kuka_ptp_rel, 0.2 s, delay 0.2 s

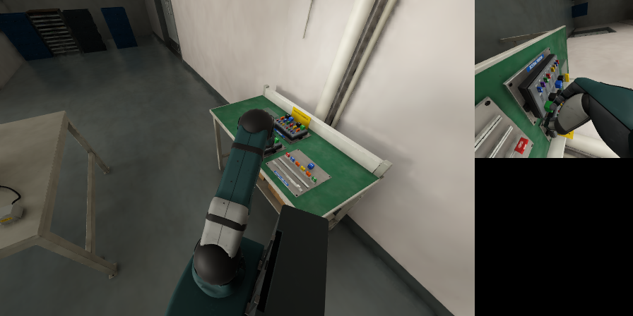R joints 88 52 89 -14 -56, 70 -711 912, -48 -46 -74, 70 -72 0, 10, tips 15 29 124, 15 64 125, 7 44 75. Torso joints 666. Base. Head -68 46. Camera -31 98 1618, 26 -64 -72, -93 -38 0

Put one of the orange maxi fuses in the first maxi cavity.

PTP_REL {A1 0.10, A2 0.01, A3 -0.02, A4 0.02, A5 0.00}
GRIP(9.5)
SET_base({forward 43.0, left -1.4, turn_left -4.16})
